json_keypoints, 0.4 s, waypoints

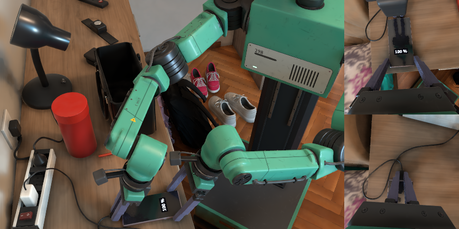R 635 -203 815, 27 -29 -92, -73 -69 0, 11. L 535 -96 815, 33 -35 -88, -72 -69 0, 71. Camera 912 138 1599, -58 -37 -73, -53 85 -1
{"right": {"points": [602.5, -167.3, 924.6, 646.5, -192.0, 814.7, 624.1, -213.2, 814.8]}, "left": {"points": [495.2, -54.9, 920.0, 501.8, -128.0, 814.7, 567.8, -64.8, 814.6]}}

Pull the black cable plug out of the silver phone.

{"right": {"points": [614.0, -179.0, 924.3, 656.3, -205.5, 814.4, 637.5, -223.3, 814.5]}, "left": {"points": [494.9, -54.7, 920.0, 504.9, -124.9, 814.8, 564.2, -68.2, 814.6]}}
